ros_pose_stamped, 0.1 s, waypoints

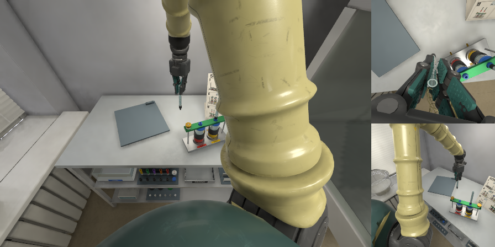R 626 -429 304, 2 0 -100, -89 -45 -2, 10. Head -39 45. Camera 114 -51 705, 55 -44 -71, -63 -78 0
pose: {position: {x: 0.6261, y: -0.4289, z: 0.3045}, orientation: {x: -0.851, y: 0.526, z: -0.006, w: 0.006}}
gripper: {position: 0.0099}
head: {pan: -0.677, tilt: 0.792}

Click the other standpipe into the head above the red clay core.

pose: {position: {x: 0.5287, y: -0.4427, z: 0.3173}, orientation: {x: -0.791, y: 0.612, z: -0.001, w: 0.002}}
gripper: {position: 0.0000}
head: {pan: -0.675, tilt: 0.791}
